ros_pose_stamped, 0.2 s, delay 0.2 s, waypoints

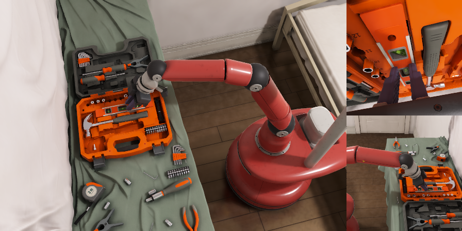R 687 -142 44, 57 -2 -82, 2 100 0, 17. Camera 660 609 1230, -9 -48 -87, -97 24 -3
pose: {position: {x: 0.6874, y: -0.1415, z: 0.0436}, orientation: {x: 0.011, y: 0.955, z: -0.005, w: 0.297}}
gripper: {position: 0.0172}

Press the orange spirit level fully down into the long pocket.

pose: {position: {x: 0.6654, y: -0.1415, z: 0.0943}, orientation: {x: 0.012, y: 0.958, z: -0.002, w: 0.286}}
gripper: {position: 0.0572}
